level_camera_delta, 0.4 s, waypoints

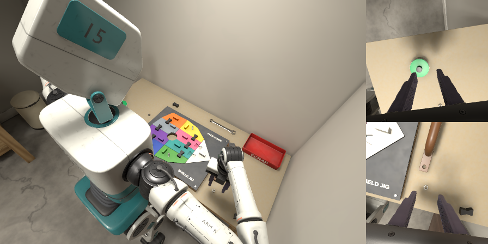R 188 800 318, 0 100 0, 89 0 -47, 50. L -334 745 876, 1 100 0, 58 0 81, 46. Base. Camera 882, 4 76 64, 100 -5 0

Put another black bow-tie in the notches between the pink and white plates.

R590516395500491500500 L500500500500500500500
